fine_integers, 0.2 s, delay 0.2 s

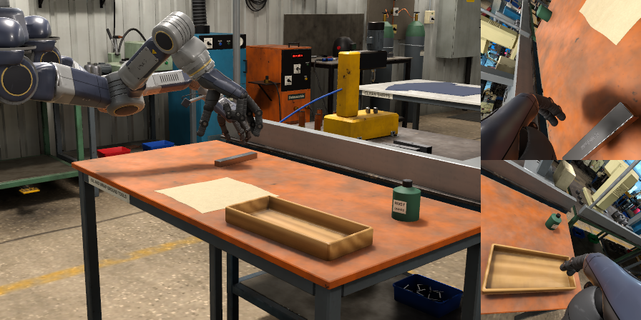R 538 -245 246, 0 0 -100, 100 0 0, 96, tips 15 -12 123, 24 105 124, 6 106 125, -10 40 67, -21 39 59. L 663 456 83, 30 23 -93, -61 79 0, 59, tips 15 -10 124, 24 -84 125, 6 -84 125, -10 -40 66, -21 -39 59. Base. Camera 353 -1554 499, 16 96 -23, 99 -16 0
53847,-24515,24611,-22215,-22214,55,9600,1505,-1229,12299,2370,10538,12435,608,10631,12534,-1016,4010,6659,-2106,3866,5934,66304,45621,8317,-8925,26267,1714,5939,1510,-982,12436,2376,-8426,12532,583,-8416,12533,-986,-4015,6627,-2096,-3945,5948,0,0,0

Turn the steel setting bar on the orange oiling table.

53875,-24512,24597,-22213,-22214,42,9600,1492,-1200,12307,2312,10563,12425,593,10631,12533,-1018,4038,6584,-2156,3841,5985,66498,45877,4255,-8921,26271,1717,4738,1516,-1621,12439,2375,-7707,12534,631,-7700,12538,-993,-4020,6607,-2068,-3946,5948,1,-2,1
